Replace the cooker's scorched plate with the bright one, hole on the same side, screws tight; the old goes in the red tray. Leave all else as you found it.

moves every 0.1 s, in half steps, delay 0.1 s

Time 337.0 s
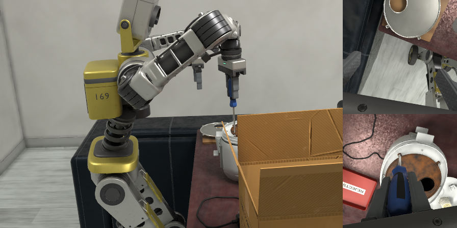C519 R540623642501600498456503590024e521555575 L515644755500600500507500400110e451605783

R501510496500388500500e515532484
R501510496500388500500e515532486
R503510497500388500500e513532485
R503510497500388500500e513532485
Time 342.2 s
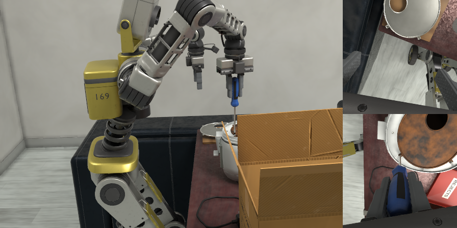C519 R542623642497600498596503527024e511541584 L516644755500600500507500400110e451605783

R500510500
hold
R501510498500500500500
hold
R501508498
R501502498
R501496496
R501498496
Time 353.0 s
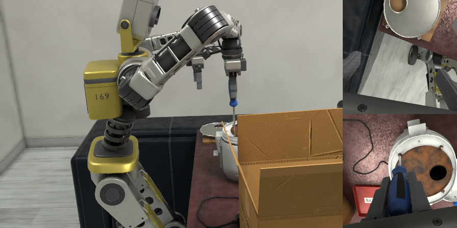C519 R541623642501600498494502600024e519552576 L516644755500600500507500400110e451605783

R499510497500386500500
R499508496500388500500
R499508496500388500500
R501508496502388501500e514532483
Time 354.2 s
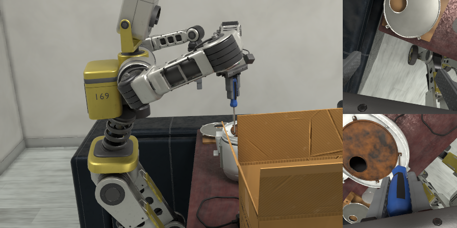C519 R541623640502600502441503419024e527569568 L516644755500600500507500400110e451605783

R504508501500390500500e511528497
R504508501500392500500e511526499
R504508501500402500500e510522503
R502508501499420502500e508518502
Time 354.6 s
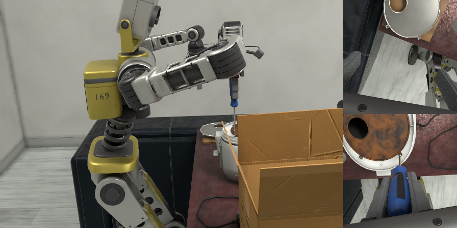C519 R541623640500600502526502403024e530575568 L516644755500600500507500400110e451605783

R502508501500454500500
R500508500502482501500
hold
hold
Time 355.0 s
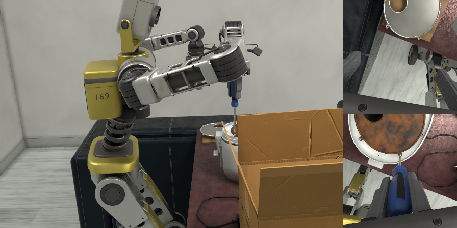C519 R542623641499600502552502415024e530576569 L515644755500600500507500400110e451605783

hold
R500490500498500499500 L508502475500508500460
R499474496 L516504448500516500460
R496462478498508499500 L523504426500524500460
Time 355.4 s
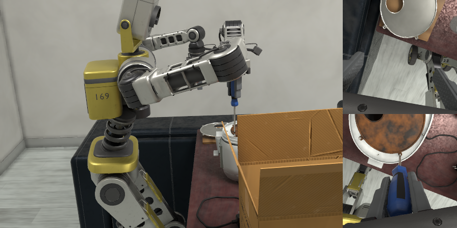C519 R542621641500600501552501415024e530576569 L517644752500600500503500400086e452604783

R493462456498516499500 L527504412500530500460
R491474436498522499500 L530504405500532500460
R487488427498526499500 L531506401500532500482e599428478
R486496424500528500500 L531506401498530499500e603432465
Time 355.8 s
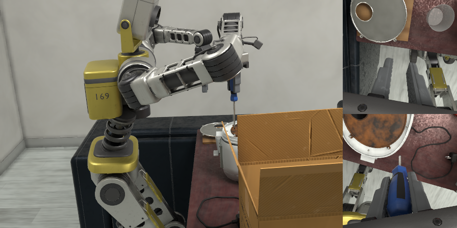C519 R540615630500600500541500409024e526573562 L523645733500600501481501402014e468592783

R484498424500528500500 L530504403498530499500e602442456
R484498424499528502500 L530504403498532499500e601450445
R486498424499528502500 L530506403498532499500e597456436
R486498424500528500500 L533506401498532499500
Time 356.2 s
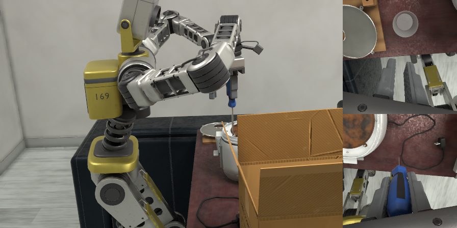C519 R537614614500600501521501402024e516576548 L529646712500600501459501409014e490578774

R486498422498528499500 L533504401498532499500
R486498424498528499500 L532504403498532499500
R486498424499528502500 L532506403500532500500
R486496424500526500500 L530506403500532500500e565492413
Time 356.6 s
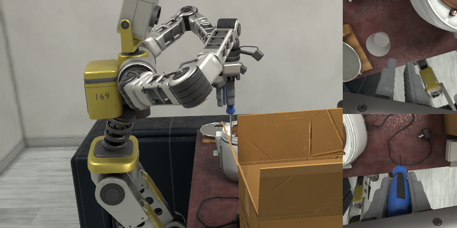C519 R533614597500600500500500400024e504581537 L536647691500600500438500421014e510573758

R488498425500526500500 L529506406498530499500
R488498431500526500500 L525508420498526499500
R489498440499522502500 L520512435498522499500
R491498455497516501500 L514522460501514498500
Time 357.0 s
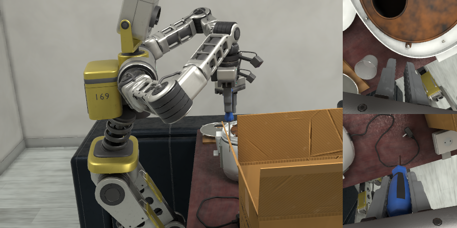C519 R531613580500600501479501402024e489588528 L543649670499600500422500438014e524574737

R493498469498512499500 L507530483
R497498484 L501522496
R499500496500502500500 L500508500498500499500
hold
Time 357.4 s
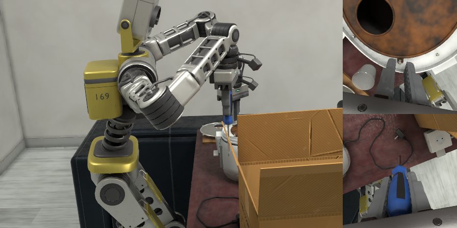C519 R530613576500600500473500404024e486590527 L543654668500600500420500440014e526576734

hold
L500506500
L501514498
L501516498
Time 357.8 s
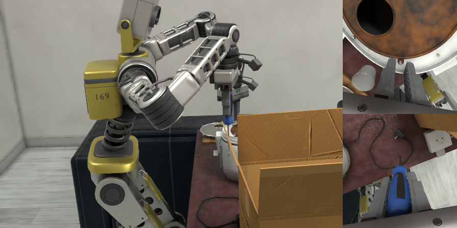C519 R530613576500600500473500404024e486590527 L543654668500600500420500440014e526577734

L500512500
hold
hold
hold
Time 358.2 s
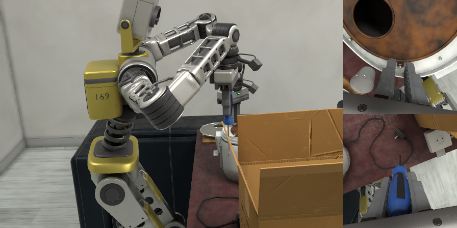C519 R530613576500600500473500404024e486590527 L544657668500600500420500440014e526578734

L500500500499500502497
hold
L500500500500500500497
hold
